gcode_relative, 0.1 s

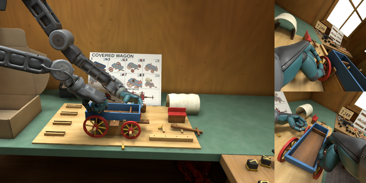R 553 174 932, -9 15 -98, 85 53 0, 0, tips 16 41 105, 19 50 107, 7 45 63, -10 43 56. L 611 348 884, 50 -79 -36, -85 -53 -3, 1, tips 18 -35 106, 18 -57 108, 7 -45 62, -10 -44 55. Base. Camera 1055 -336 1308, -49 79 -37, 84 54 3

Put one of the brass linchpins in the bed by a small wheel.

T2 G91 G1 X0.0 Y0.0 Z0.0 A0.0 B0.0 C0.0 S3.0
T2 M100 (thumb) 0.0 1.0 0.0
T2 M100 (index) -1.0 -2.0 0.1
